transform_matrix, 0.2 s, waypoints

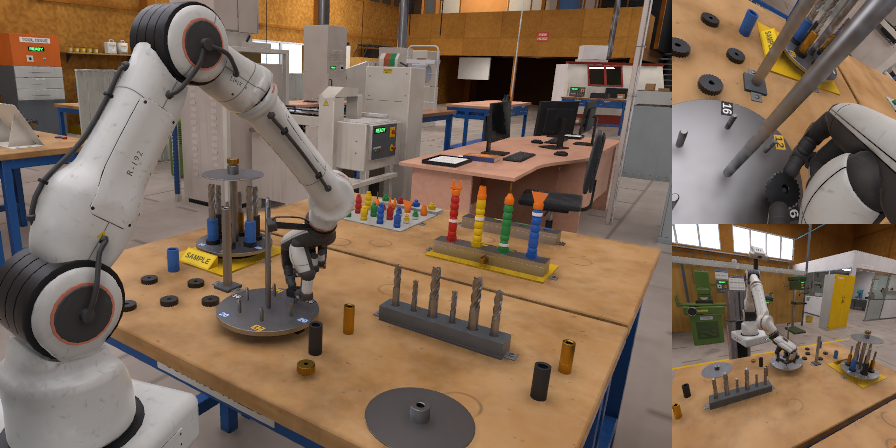R 627 -77 50, -1 0 -100, 76 65 0, 19, tips 24 38 154, 24 93 156, 9 64 89, -14 60 80, -31 60 72. Base. Camera -402 -498 539, 91 30 -28, 32 -95 3
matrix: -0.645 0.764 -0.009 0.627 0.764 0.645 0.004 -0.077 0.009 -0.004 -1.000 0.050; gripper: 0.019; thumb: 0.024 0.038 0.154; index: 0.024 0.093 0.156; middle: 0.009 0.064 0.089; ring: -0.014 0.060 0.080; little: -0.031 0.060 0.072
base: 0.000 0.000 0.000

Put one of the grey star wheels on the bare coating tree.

matrix: -0.645 0.764 -0.009 0.627 0.764 0.645 0.004 -0.077 0.009 -0.004 -1.000 0.045; gripper: 0.004; thumb: 0.025 0.050 0.150; index: 0.026 0.082 0.152; ring: -0.014 0.060 0.079
